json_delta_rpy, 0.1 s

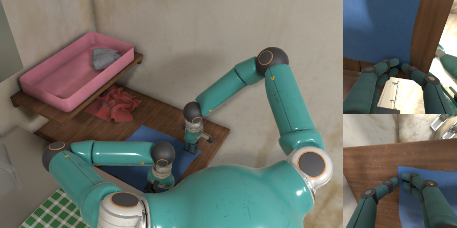R 472 -103 839, 18 -14 -97, -65 73 -22, 5, tips 0 -12 146, 12 10 146, -12 10 147. L 292 88 839, 5 4 -100, -68 -73 -6, 5, tips 0 12 146, 12 -10 146, -12 -10 147. Base. Camera -352 259 1848, 70 -22 -68, -29 -96 2

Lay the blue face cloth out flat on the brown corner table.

{"right": {"position": {"x": -0.3, "y": -0.6, "z": -0.1}, "grip": 0.05}, "left": {"grip": 0.07}}
